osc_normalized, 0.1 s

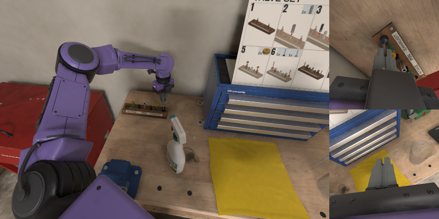R 462 -227 1272, 76 7 -64, 9 -100 -1, 4. L 581 378 990, 0 0 -100, -94 35 0, 4. Base. Head 35 48. Camera 115 45 1546, 55 38 -74, 57 -82 0

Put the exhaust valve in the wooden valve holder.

[0.000, 0.000, 0.000, 0.000, 0.000, 0.000, 0.92, 0.000, -0.001, -0.018, 0.000, 0.000, 0.000, 0.91, 0.000, 0.000, 0.000, 0.000, 0.000]
